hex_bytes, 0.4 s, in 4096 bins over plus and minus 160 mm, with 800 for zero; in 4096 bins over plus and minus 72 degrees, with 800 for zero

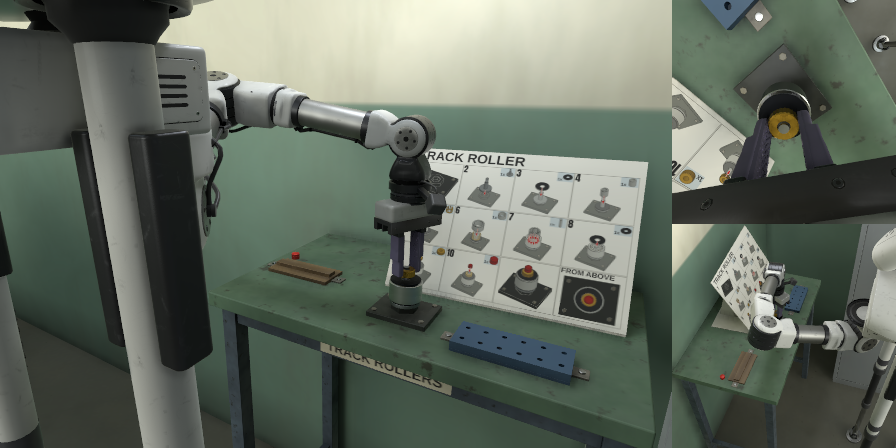R 123 296 733, 1 100 0, -85 1 -53, 28. Base. Camera 387, 0 29 96, 100 0 0

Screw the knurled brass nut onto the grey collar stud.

8087F180180C804D9DD79800800800
